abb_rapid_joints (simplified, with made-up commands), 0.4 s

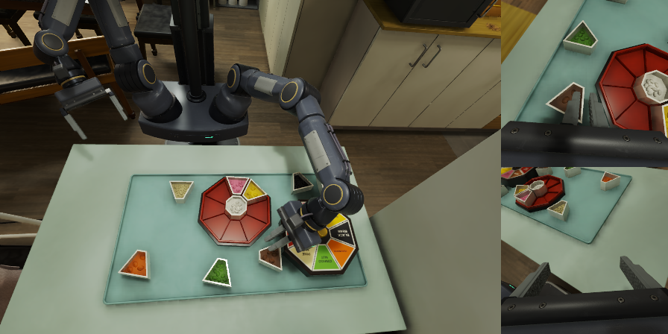R joints 9 -25 -8 130 25 46 111, 340 -231 912, 58 45 -68, 56 -82 -7, 110. L joints 14 55 17 32 1 84 -79, 684 236 858, 19 -56 -81, -95 -32 0, 14. Torso joints 319. Base. Camera 841 103 1479, -53 13 -84, 7 99 10
T_ROB_R: MoveAbsJ [9.2,-25.0,-7.6,129.7,24.8,46.2,110.9], v10, fine, tool0;
T_ROB_R: g_MoveTo 110.0;
T_ROB_L: MoveAbsJ [13.6,55.5,16.8,31.6,1.5,84.3,-78.7], v10, fine, tool0;
T_ROB_L: g_MoveTo 13.6;
Set_torso [319.4];
Set_base [0.0,0.0,0.0];

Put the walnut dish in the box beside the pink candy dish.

T_ROB_L: MoveAbsJ [14.6,55.9,16.8,34.4,1.6,81.4,-79.9], v50, fine, tool0;
Set_base [-0.1,-0.1,0.0];
